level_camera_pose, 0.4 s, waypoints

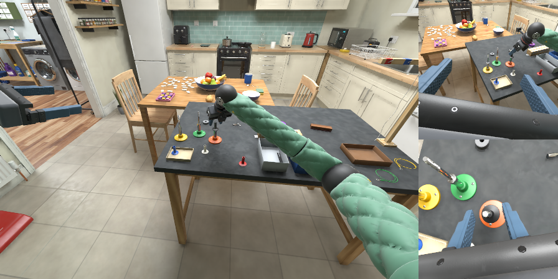R 33 437 776, -17 86 49, 95 0 32, 44. L -371 170 416, 47 24 85, 83 21 -52, 110. Camera 552, 0 57 82, 100 0 0
R508609444483586549595500532044 L407543354547524585583521448110

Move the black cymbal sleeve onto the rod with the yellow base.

R508614445484586549595500532044
